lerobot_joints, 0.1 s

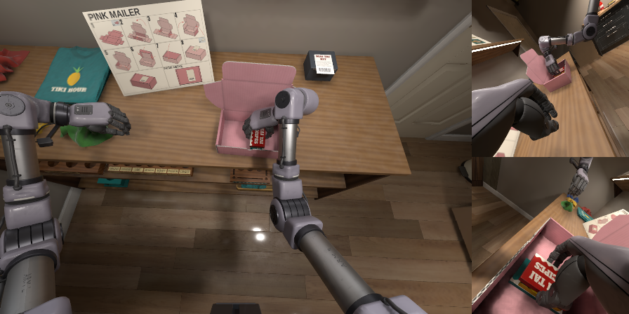R joints 34 -12 88 28 -112 -65, 547 -85 908, 0 0 -100, 10 100 0, 53, tips 15 13 125, 23 80 126, 5 81 125, -14 80 121, -34 75 110. L joints 29 46 91 96 -96 -57, 511 378 999, 7 -25 -97, -26 93 -26, 5, tips 15 -37 124, 21 -57 126, 5 -57 126, -12 -58 122, -30 -58 110. Torso joints 518. Base. Head 0 69. Camera 216 0 1526, 36 0 -93, 0 -100 0
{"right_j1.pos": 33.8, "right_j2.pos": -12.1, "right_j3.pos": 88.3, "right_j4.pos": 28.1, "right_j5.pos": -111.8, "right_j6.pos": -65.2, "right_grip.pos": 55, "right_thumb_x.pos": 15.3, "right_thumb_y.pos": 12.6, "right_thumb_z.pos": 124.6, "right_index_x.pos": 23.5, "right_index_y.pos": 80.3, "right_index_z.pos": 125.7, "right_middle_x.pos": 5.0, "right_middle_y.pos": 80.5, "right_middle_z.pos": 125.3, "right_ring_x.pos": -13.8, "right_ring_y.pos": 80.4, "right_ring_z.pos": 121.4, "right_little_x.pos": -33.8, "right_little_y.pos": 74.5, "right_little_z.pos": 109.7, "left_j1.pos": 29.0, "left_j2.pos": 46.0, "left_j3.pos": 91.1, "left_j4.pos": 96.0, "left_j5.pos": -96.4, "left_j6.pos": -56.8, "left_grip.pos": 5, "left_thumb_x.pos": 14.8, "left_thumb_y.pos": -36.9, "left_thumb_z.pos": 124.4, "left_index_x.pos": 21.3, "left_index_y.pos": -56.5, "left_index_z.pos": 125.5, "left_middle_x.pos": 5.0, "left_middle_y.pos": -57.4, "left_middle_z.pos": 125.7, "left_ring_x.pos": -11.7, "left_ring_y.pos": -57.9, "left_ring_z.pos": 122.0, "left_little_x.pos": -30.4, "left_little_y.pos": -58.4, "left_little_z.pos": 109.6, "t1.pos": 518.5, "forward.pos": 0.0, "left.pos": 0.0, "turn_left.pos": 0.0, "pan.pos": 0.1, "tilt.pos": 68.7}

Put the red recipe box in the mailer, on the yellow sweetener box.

{"right_j1.pos": 33.8, "right_j2.pos": -12.1, "right_j3.pos": 88.3, "right_j4.pos": 28.1, "right_j5.pos": -111.8, "right_j6.pos": -65.2, "right_grip.pos": 41, "right_thumb_x.pos": 16.3, "right_thumb_y.pos": 12.6, "right_thumb_z.pos": 124.6, "right_index_x.pos": 23.5, "right_index_y.pos": 79.3, "right_index_z.pos": 125.7, "right_middle_x.pos": 5.0, "right_middle_y.pos": 79.5, "right_middle_z.pos": 125.3, "right_ring_x.pos": -13.8, "right_ring_y.pos": 79.3, "right_ring_z.pos": 121.4, "right_little_x.pos": -34.2, "right_little_y.pos": 74.3, "right_little_z.pos": 109.7, "left_j1.pos": 29.0, "left_j2.pos": 46.0, "left_j3.pos": 91.1, "left_j4.pos": 96.0, "left_j5.pos": -96.4, "left_j6.pos": -56.8, "left_grip.pos": 5, "left_thumb_x.pos": 15.3, "left_thumb_y.pos": -37.8, "left_thumb_z.pos": 123.6, "left_index_x.pos": 21.2, "left_index_y.pos": -56.0, "left_index_z.pos": 125.1, "left_middle_x.pos": 5.0, "left_middle_y.pos": -57.5, "left_middle_z.pos": 125.8, "left_ring_x.pos": -12.2, "left_ring_y.pos": -57.8, "left_ring_z.pos": 122.0, "left_little_x.pos": -30.5, "left_little_y.pos": -58.4, "left_little_z.pos": 109.7, "t1.pos": 518.5, "forward.pos": 0.1, "left.pos": -0.1, "turn_left.pos": 0.0, "pan.pos": 0.0, "tilt.pos": 68.7}
